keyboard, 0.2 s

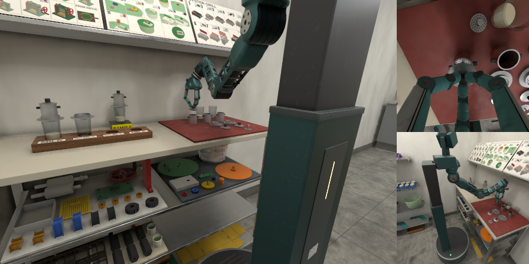R -26 144 1129, 0 100 0, 99 0 -15, 10, tips 0 -13 152, 11 7 153, -12 7 153. Base. Camera 266, 1 26 96, 100 -3 0

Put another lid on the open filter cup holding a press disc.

> a1 w1 x10
